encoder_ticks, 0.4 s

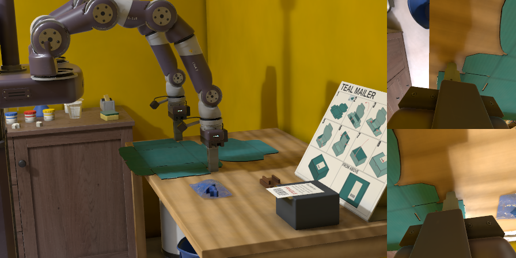R joints 5 67 16 74 0 22 -4, 509 -227 792, 1 0 -100, 0 -100 0, 0. L joints 3 61 27 68 0 23 -3, 502 216 792, 0 0 -100, 0 -100 0, 0. Torso joints 781. Base. Camera 6 -2042 1322, 23 95 -21, 97 -25 -4
2104,2805,2233,2895,2043,2298,1998,0,2087,2743,2356,2826,2046,2310,2014,0,781,0,0,2048

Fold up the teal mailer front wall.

2108,2743,2286,2989,2039,2216,1998,0,2090,2677,2415,2915,2045,2228,2011,0,781,0,0,2048
